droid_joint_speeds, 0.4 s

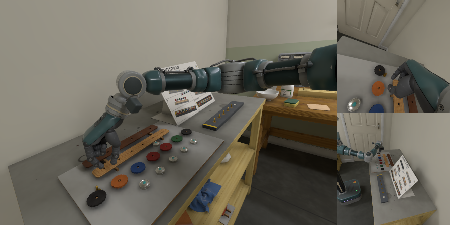R joints 76 34 -75 87 80 -59 -3, 616 -15 83, -1 0 -100, 60 80 0, 7, tips 15 31 124, 16 62 125, 7 43 74, -10 40 66, -22 39 59. Torso joints 655. Base. Camera 283 194 352, 47 -80 -37, -88 -47 -9

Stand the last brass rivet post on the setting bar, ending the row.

[-0.04, -0.24, -0.05, -0.22, -0.10, 0.08, 0.03, 0.93, 0.000, 0.000, 0.000, 0.000, 0.000, 0.000, 0.000, 0.000, 0.000, 0.000, 0.000, 0.000, 0.000, 0.000, 0.000, 0.001, 0.000, 0.000, 0.000]
